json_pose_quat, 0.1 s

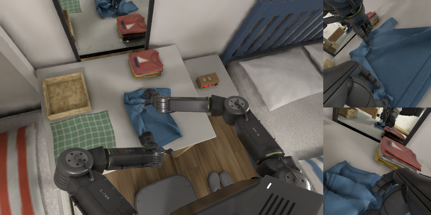R 618 13 823, 6 24 -97, 97 -26 0, 34, tips 13 16 105, 20 62 106, 5 63 105, -8 34 54, -18 34 47. L 408 73 819, 0 0 -100, -99 10 0, 13, tips 13 -22 104, 13 -58 105, 5 -37 60, -8 -34 54, -18 -34 47. Base. Camera 230 221 1748, 32 -27 -91, -35 -92 15
{"right": {"position": [0.618, 0.013, 0.823], "rotation": [0.078, -0.787, -0.604, -0.100], "gripper": 0.034, "thumb": [0.013, 0.016, 0.105], "index": [0.020, 0.062, 0.106], "middle": [0.005, 0.063, 0.105], "ring": [-0.008, 0.034, 0.054], "little": [-0.018, 0.034, 0.047]}, "left": {"position": [0.408, 0.073, 0.819], "rotation": [0.000, 0.670, -0.742, 0.003], "gripper": 0.013, "thumb": [0.013, -0.022, 0.104], "index": [0.013, -0.058, 0.105], "middle": [0.005, -0.037, 0.060], "ring": [-0.008, -0.034, 0.054], "little": [-0.018, -0.034, 0.047]}, "base": [0.000, 0.000, 0.000]}

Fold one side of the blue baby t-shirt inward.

{"right": {"gripper": 0.036, "thumb": [0.012, 0.015, 0.105], "index": [0.020, 0.063, 0.106], "ring": [-0.008, 0.034, 0.055], "little": [-0.017, 0.033, 0.050]}, "left": {"position": [0.402, 0.072, 0.819], "gripper": 0.015, "thumb": [0.012, -0.020, 0.104], "index": [0.012, -0.059, 0.105], "middle": [0.005, -0.036, 0.063], "ring": [-0.008, -0.034, 0.056], "little": [-0.018, -0.034, 0.048]}}
